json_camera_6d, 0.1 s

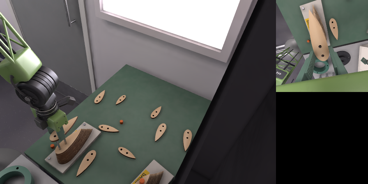R -291 156 763, -4 72 70, 84 40 -36, 41. Camera 827, 4 -71 -70
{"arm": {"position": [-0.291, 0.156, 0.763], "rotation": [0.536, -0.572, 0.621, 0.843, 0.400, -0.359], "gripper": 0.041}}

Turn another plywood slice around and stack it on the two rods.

{"arm": {"position": [-0.291, 0.163, 0.770], "rotation": [0.536, -0.572, 0.621, 0.843, 0.400, -0.360], "gripper": 0.038}}
